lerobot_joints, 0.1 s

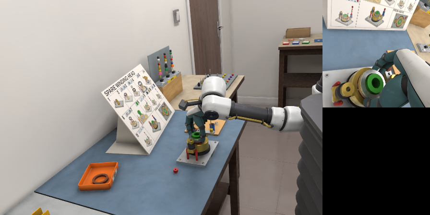R joints 3 8 104 -22 -86 55, 418 -354 78, 0 1 -100, 55 -84 -1, 53, tips 14 13 124, 24 81 125, 6 81 125, -10 43 56, -22 42 50. Torso joints 440. Base. Camera 343 560 567, 19 -91 -37, -98 -15 -13
{"j1.pos": 2.7, "j2.pos": 8.1, "j3.pos": 103.9, "j4.pos": -22.2, "j5.pos": -85.6, "j6.pos": 55.5, "grip.pos": 55, "thumb_x.pos": 14.2, "thumb_y.pos": 12.7, "thumb_z.pos": 124.2, "index_x.pos": 23.6, "index_y.pos": 80.8, "index_z.pos": 125.3, "middle_x.pos": 6.2, "middle_y.pos": 80.8, "middle_z.pos": 125.1, "ring_x.pos": -9.8, "ring_y.pos": 42.8, "ring_z.pos": 55.5, "little_x.pos": -21.7, "little_y.pos": 41.9, "little_z.pos": 50.4, "t1.pos": 439.9, "forward.pos": 0.0, "left.pos": 0.0, "turn_left.pos": 0.0}

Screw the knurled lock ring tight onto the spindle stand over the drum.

{"j1.pos": 8.0, "j2.pos": 4.4, "j3.pos": 96.9, "j4.pos": -31.1, "j5.pos": -93.3, "j6.pos": 69.3, "grip.pos": 40, "thumb_x.pos": 14.6, "thumb_y.pos": 18.6, "thumb_z.pos": 123.7, "index_x.pos": 23.6, "index_y.pos": 77.7, "index_z.pos": 125.3, "middle_x.pos": 6.7, "middle_y.pos": 78.2, "middle_z.pos": 124.6, "ring_x.pos": -9.9, "ring_y.pos": 42.6, "ring_z.pos": 55.7, "little_x.pos": -21.0, "little_y.pos": 41.1, "little_z.pos": 51.1, "t1.pos": 439.9, "forward.pos": -0.1, "left.pos": 0.0, "turn_left.pos": 0.0}
